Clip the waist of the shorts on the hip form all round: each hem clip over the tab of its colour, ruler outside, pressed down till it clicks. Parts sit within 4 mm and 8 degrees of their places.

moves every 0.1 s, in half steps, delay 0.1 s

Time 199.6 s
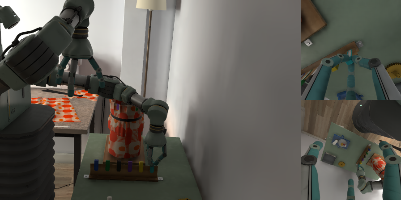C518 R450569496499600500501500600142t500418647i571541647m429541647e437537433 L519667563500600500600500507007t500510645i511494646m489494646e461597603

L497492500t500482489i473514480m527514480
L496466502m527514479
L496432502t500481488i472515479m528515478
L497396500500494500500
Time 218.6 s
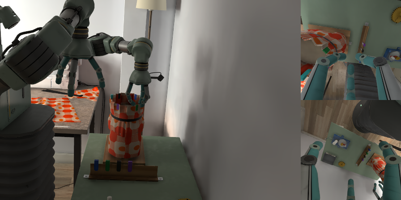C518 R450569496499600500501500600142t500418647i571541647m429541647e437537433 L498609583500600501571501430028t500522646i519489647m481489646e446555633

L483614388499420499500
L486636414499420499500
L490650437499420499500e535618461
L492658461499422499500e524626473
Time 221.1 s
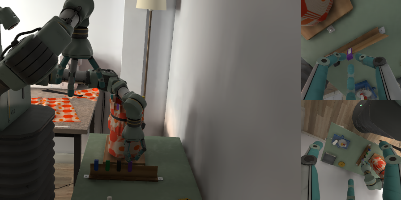C518 R450569496500600500501500600142t500418647i571541647m429541647e437537433 L495664562500600500600500507023t500520646i517490646m483490646e457596620

L497516500t500496501i497502501m503502501
Lt500496500i496502500
Lt500495500i496503500m504502500
Lt500495500i495503500m505503500
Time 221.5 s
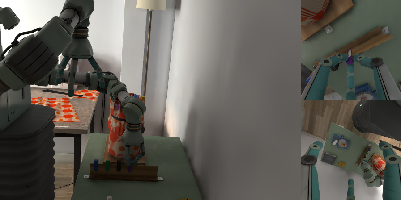C518 R450569496499600500501500600142t500418647i571541647m429541647e437537433 L495667562500600500600500507015t500515647i513492647m486492647e456597620

Lt500495500i499500500m501500500
Lt500493496i490506494m510506494
Lt500486491i480511486m520511486
Lt500484489i476514482m524514482
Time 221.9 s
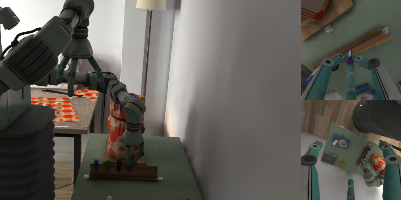C518 R450569496500600500501500600142t500418647i571541647m429541647e437537433 L495667562500600500600500507010t500511647i512493647m487493647e456597620

L497498500t500484490
L497492500t500481488i472515479m528515480
L497468500499500501500t500480487i471515477m529515478
L499436501499498501500t500479486i470515476m530515477
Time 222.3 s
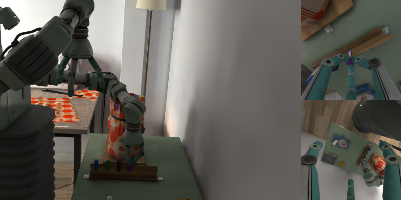C518 R450569496499600500501500600142t500418647i571541647m429541647e437537433 L495667561500600500600500507006t500510645i510495645m489494645e456597620

L500404500499492501500
L499384501500482500500
L497374500500458500500t500480487
L497370503500434500500
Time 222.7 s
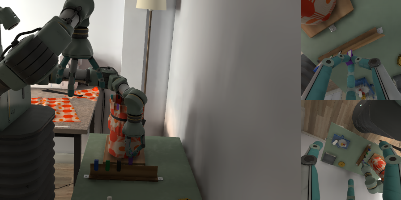C518 R450569496499600500501500600142t500418647i571541647m429541647e437537433 L495653562500600500599500513006t500509644i510495645m489494645e457587621

L496370504500416500500m530515476
L493368507501408501500
L491370513501404501500
L488370519500404500500
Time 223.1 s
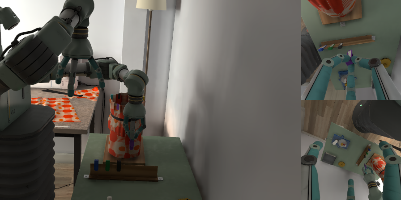C518 R450569496499600500501500600142t500418647i571541647m429541647e437537433 L495632562500600500584500554006t500509644i510495645m489494645e457576622

L484372526500404500500
L481374536500404500500
L476380548500402500500
L470388560500402500500
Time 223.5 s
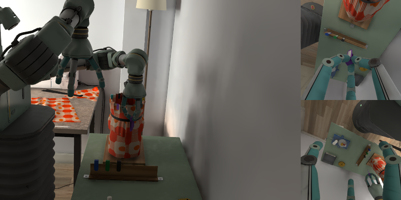C518 R450569496499600500501500600142t500418647i571541647m429541647e437537433 L493615566500600500551500586006t500509644i510495645m489494645e455569624

L463402571500402500500e467462548
L456416584500404503500
L451434596500404503500
L447454606500404500500
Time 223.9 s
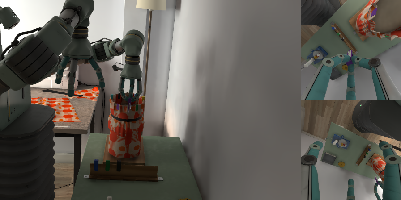C518 R450568496500600500501500600142t500418647i571541647m429541647e437537433 L487597578500600500493500600006t500509644i510495645m489494645e447560634

L445472612500404500500i469514475m531515476e434494586
L443486613500404500500e427498587
L446498605501412501500e428502580
L451504590501422501500e437508567
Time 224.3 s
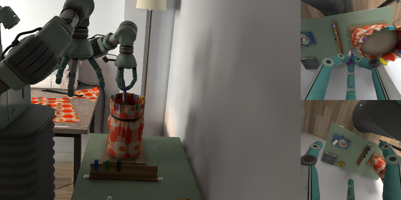C518 R450569496500600500501500600142t500418647i571541647m429541647e437537433 L480593593500600499450501586006t500509644i510495645m489494645e439560645

L466506561501446501500
hold
hold
hold
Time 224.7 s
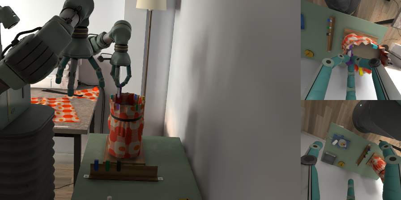C518 R450568496500600500501500600142t500418647i571541647m429541647e437537433 L474594605500600500423500564006t500509644i510495645m489494645e430561654

hold
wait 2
Lm531514475
hold
L497496497
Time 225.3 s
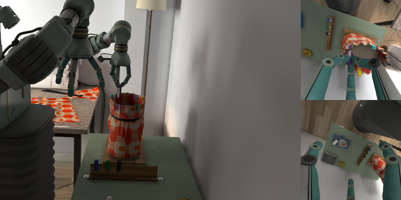C518 R450569496499600500501500600142t500418647i571541647m429541647e437537433 L474594606500600500422500563006t500509644i510495645m489494645e430561654

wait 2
L493514496497500497500
L490532493494500495500
L491546495
L494548497
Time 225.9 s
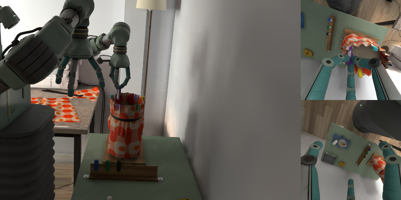C518 R450568496500600500501500600142t500418647i571541647m429541647e437537433 L473598605501600498422502563006t500509644i510495645m489494645e430565656

L499540501
L500534503t500481488i468514474m532514475
L501530501
L500534500
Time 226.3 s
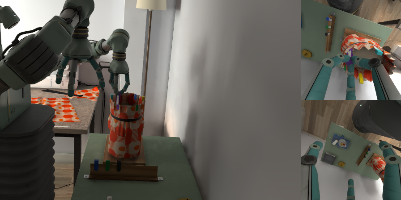C518 R450568496499600500501500600142t500418647i571541647m429541647e437537433 L473604605502600497422503563006t500509644i510495645m489494645e429569657

L499538499
L497542497
L497538497
L497532497
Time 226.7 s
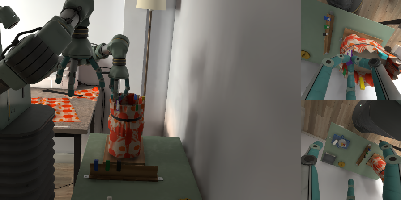C518 R450568496499600500501500600142t500418647i571541647m429541647e437537433 L473611605502600497422503563006t500509644i510495645m489494645e429574658

L497524497
L497518497
L497516497
L497518497
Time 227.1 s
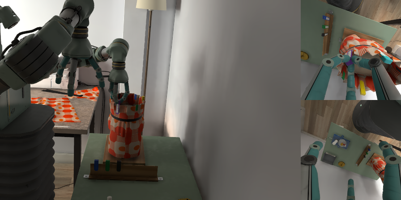C518 R450568496500600500501500600142t500418647i571541647m429541647e437537433 L473614605502600497422503563006t500509644i510495645m489494645e429576658

L498518496
L498516496501500501500
L498508496t500479485i470517475m530517475
L498500496
L498496496
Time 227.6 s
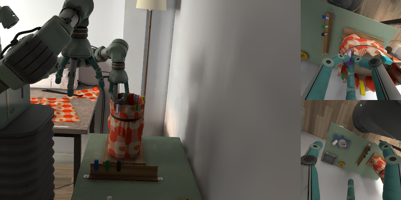C518 R450568496500600500501500600142t500418647i571541647m429541647e437537433 L473614606503600498422504563006t500509644i510495645m489494645e428576658

L498492496
hold
hold
hold
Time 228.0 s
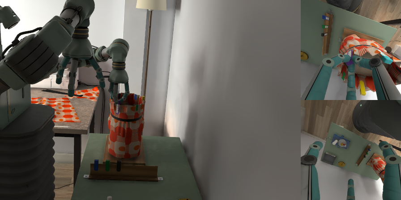C518 R450569496499600500501500600142t500418647i571541647m429541647e437537433 L473614605502600498422503563006t500510644i510496645m489495645e429576658

hold
Lt500488493i483509489m517509489
Lt500499500i499500500m501500500
Lt500501500i501499500m499499500
L497490494500502500500t500502500i502499500m498499500
L499466489501510501500t500503499i503498499m498498499
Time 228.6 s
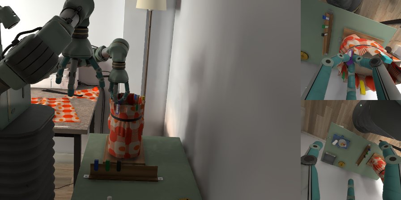C518 R450568496500600500501500600142t500418647i571541647m429541647e437537433 L473613605502600498422503563011t500512645i512495646m486494646e429575658

L503442476504524504500t500506500i506496500m496497500
L507440447506548503500t500508501i506495501m496495500
L513458417504572501500m497496501
L517482397503590500500
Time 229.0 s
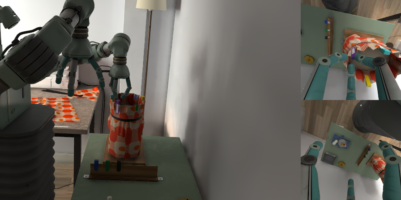C518 R450568496500600500501500600142t500418647i571541647m429541647e437537433 L474606601500600499433501574023t500519645i517491646m482491646e432570655

L520500389500598500500
L521514387500602500500t500501501
L520526389500602500500
L519542396500602500500
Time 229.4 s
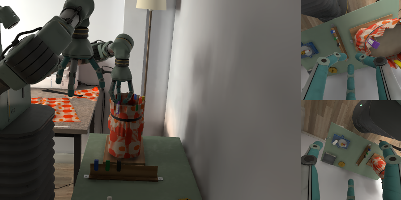C518 R450569496499600500501500600142t500418647i571541647m429541647e437537433 L478607582500600500487500599027t500522647i518490646m481489646e444566640

L516558404500602500500i501499501
L513574417499602499500
L511588429499602499500
L508598443499600499500
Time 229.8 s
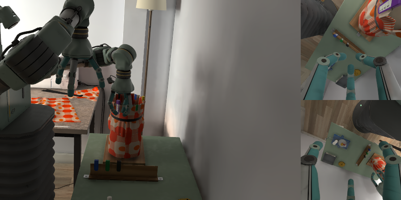C518 R450569496500600500501500600142t500418647i571541647m429541647e437537433 L481616569500600500535500594028t500522647i519489647m481489646e450568632

L505604456500600500500
L504608469499602499500
L503612476499602499500
L501614484499602499500
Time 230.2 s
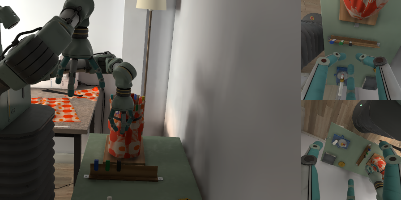C518 R450569496500600500501500600142t500418647i571541647m429541647e437537433 L483635561500600500583500555028t500522647i519489647m481489646e455577626

L501614490501598499500
L500610494501578499500
L499602499501554499500
L497572500
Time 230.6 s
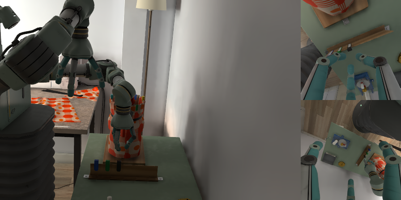C518 R450569496500600500501500600142t500418647i571541647m429541647e437537433 L483653560500600500599500513028t500522647i519489647m481489646e456586624

hold
L497512500499504499500
hold
hold
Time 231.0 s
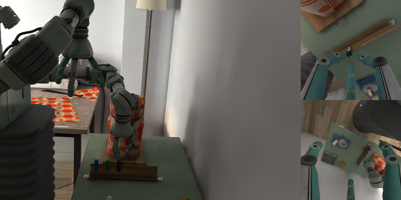C518 R450569496499600500501500600142t500418647i571541647m429541647e437537433 L483658560500600500600500507028t500522647i519489647m481489646e456589624

hold
hold
Le504488493
Le505474491
Le507460490
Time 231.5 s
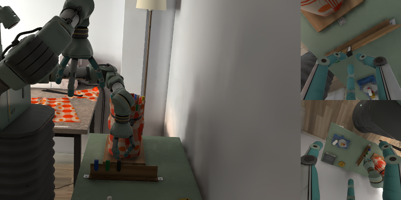C518 R450568496499600500501500600142t500418647i571541647m429541647e437537433 L483659560500600500600500507028t500522647i519489647m481489646e456587624

Le507462490
hold
hold
hold
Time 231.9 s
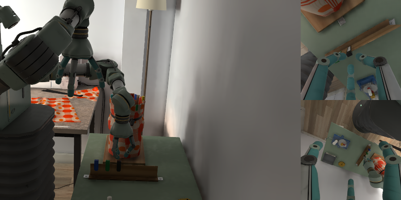C518 R450569496500600500501500600142t500418647i571541647m429541647e437537433 L483659560500600500600500507028t500522647i519489647m481489646e456583623

hold
L499518501
L497536503t500499499i499501499
L497548503t500496499i494503498m504502499
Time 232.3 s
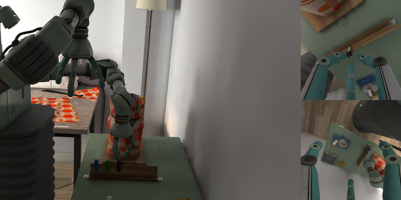C518 R450568496500600500501500600142t500418647i571541647m429541647e437537433 L483661560501600500600499507028t500522647i519489647m481489646e456584623

L497544503t500496500i496502500m502501501
L499530501t500496500i496502500m503502500
L499516501t500496501i497502501m503502501
L497506500500500500500t500496500i496502500m504503500
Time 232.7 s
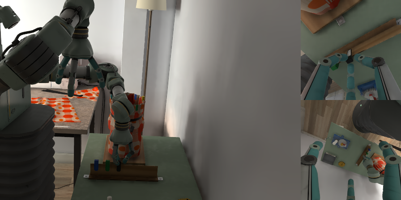C518 R450569496499600500501500600142t500418647i571541647m429541647e437537433 L483667560500600500600500507019t500517646i514492647m484491647e456588623

Lt500495500i496502500m504502500
Lt500495500i495503500m505503500
Lt500495500i500500499m501500500
Lt500493496i490506494m510506494
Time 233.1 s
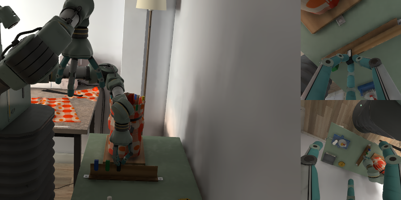C518 R450568496500600500501500600142t500418647i571541647m429541647e437537433 L483667560500600500600500507011t500512647i512493647m487493648e456588623

Lt500486491i479511486m520511486
Lt500488492i480511487m519511487
Li482509489m518509489
L497492500t500488493i479510487m520510487
